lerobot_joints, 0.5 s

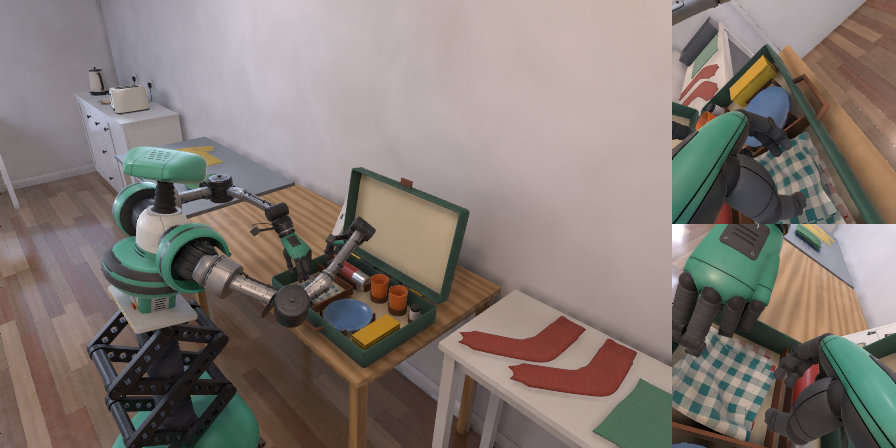R joints 63 56 -31 87 106 -95 -55, 517 -279 132, -7 9 -99, 15 99 8, 32, tips 15 23 124, 24 71 125, 6 70 125, -10 40 66, -21 39 60. L joints 101 5 -88 93 88 -54 -3, 404 -214 109, 5 -1 -100, 1 100 -1, 49, tips 15 -15 124, 24 -79 125, 6 -79 125, -10 -41 66, -22 -39 60. Torso joints 170. Base. Camera -299 -1292 973, 56 69 -47, 77 -63 -1
{"right_j1.pos": 63.1, "right_j2.pos": 56.4, "right_j3.pos": -31.2, "right_j4.pos": 86.9, "right_j5.pos": 105.7, "right_j6.pos": -94.7, "right_j7.pos": -55.4, "right_grip.pos": 34, "right_thumb_x.pos": 14.9, "right_thumb_y.pos": 23.1, "right_thumb_z.pos": 124.1, "right_index_x.pos": 24.0, "right_index_y.pos": 70.6, "right_index_z.pos": 125.5, "right_middle_x.pos": 6.0, "right_middle_y.pos": 70.3, "right_middle_z.pos": 125.0, "right_ring_x.pos": -10.1, "right_ring_y.pos": 40.4, "right_ring_z.pos": 65.9, "right_little_x.pos": -21.1, "right_little_y.pos": 39.1, "right_little_z.pos": 59.7, "left_j1.pos": 101.2, "left_j2.pos": 5.4, "left_j3.pos": -88.1, "left_j4.pos": 93.2, "left_j5.pos": 87.5, "left_j6.pos": -54.2, "left_j7.pos": -3.3, "left_grip.pos": 51, "left_thumb_x.pos": 14.8, "left_thumb_y.pos": -14.9, "left_thumb_z.pos": 124.2, "left_index_x.pos": 23.9, "left_index_y.pos": -78.9, "left_index_z.pos": 125.4, "left_middle_x.pos": 6.5, "left_middle_y.pos": -79.0, "left_middle_z.pos": 125.4, "left_ring_x.pos": -9.9, "left_ring_y.pos": -40.5, "left_ring_z.pos": 65.9, "left_little_x.pos": -21.6, "left_little_y.pos": -39.3, "left_little_z.pos": 59.5, "t1.pos": 170.3, "forward.pos": 0.0, "left.pos": 0.0, "turn_left.pos": 0.0}

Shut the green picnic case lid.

{"right_j1.pos": 67.9, "right_j2.pos": 56.8, "right_j3.pos": -26.6, "right_j4.pos": 79.5, "right_j5.pos": 108.8, "right_j6.pos": -91.4, "right_j7.pos": -41.2, "right_grip.pos": 34, "right_thumb_x.pos": 15.0, "right_thumb_y.pos": 22.9, "right_thumb_z.pos": 124.1, "right_index_x.pos": 24.0, "right_index_y.pos": 70.7, "right_index_z.pos": 125.5, "right_middle_x.pos": 6.0, "right_middle_y.pos": 70.4, "right_middle_z.pos": 125.0, "right_ring_x.pos": -10.2, "right_ring_y.pos": 40.3, "right_ring_z.pos": 65.4, "right_little_x.pos": -21.6, "right_little_y.pos": 39.2, "right_little_z.pos": 59.1, "left_j1.pos": 100.7, "left_j2.pos": 30.1, "left_j3.pos": -85.4, "left_j4.pos": 116.2, "left_j5.pos": 90.7, "left_j6.pos": -56.6, "left_j7.pos": -5.5, "left_grip.pos": 51, "left_thumb_x.pos": 14.9, "left_thumb_y.pos": -14.6, "left_thumb_z.pos": 124.2, "left_index_x.pos": 23.9, "left_index_y.pos": -78.9, "left_index_z.pos": 125.4, "left_middle_x.pos": 6.4, "left_middle_y.pos": -79.0, "left_middle_z.pos": 125.3, "left_ring_x.pos": -9.9, "left_ring_y.pos": -40.5, "left_ring_z.pos": 66.0, "left_little_x.pos": -21.4, "left_little_y.pos": -39.3, "left_little_z.pos": 59.6, "t1.pos": 170.2, "forward.pos": 0.0, "left.pos": 0.0, "turn_left.pos": 0.0}
